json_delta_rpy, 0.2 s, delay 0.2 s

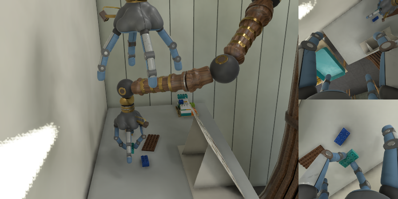R 740 -252 79, 0 -1 -100, 96 -27 0, 25, tips 0 -21 178, 130 0 169, 0 23 178, -130 0 170. L 773 154 551, 0 0 -100, 0 -100 0, 195, tips 0 110 179, 110 0 179, 0 -110 179, -110 0 179. Camera 964 912 769, -25 -90 -37, -96 28 -5

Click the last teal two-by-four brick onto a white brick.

{"right": {"position": {"x": -37.6, "y": -29.7, "z": 18.0}, "rotation": {"roll": 0.1, "pitch": 0.0, "yaw": 8.5}, "grip": 0.05, "index": {"index_x": -4.5, "index_y": 0.0, "index_z": 2.1}, "ring": {"ring_x": 3.6, "ring_y": 0.0, "ring_z": 2.0}}, "left": {"position": {"x": 0.0, "y": -0.1, "z": 0.0}}}
